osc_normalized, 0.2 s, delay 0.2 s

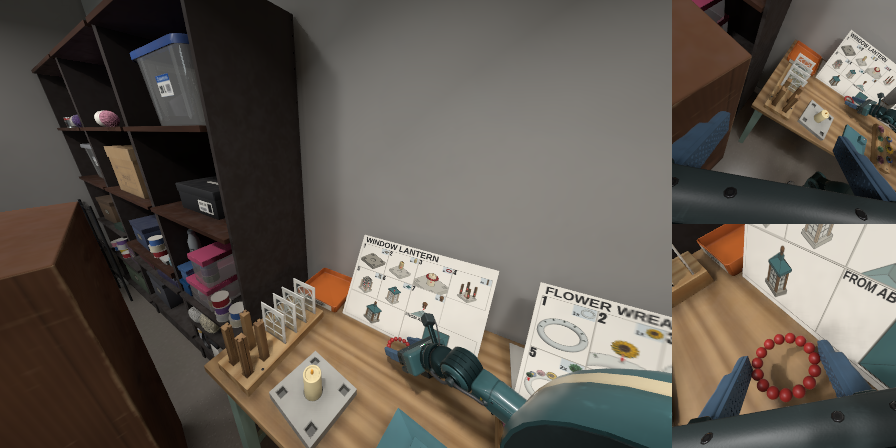R 436 -406 60, 79 -2 -61, -3 -100 0, 70. L 471 305 477, 43 -64 -64, -69 -69 22, 110. Base. Head -26 23. Camera 112 -41 629, 83 -41 -39, -44 -90 0

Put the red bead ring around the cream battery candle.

[0.004, 0.021, 0.007, -0.001, 0.000, 0.014, -0.16, 0.000, 0.000, 0.000, 0.000, 0.000, 0.000, -1.00, 0.000, 0.000, 0.000, 0.000, 0.000]
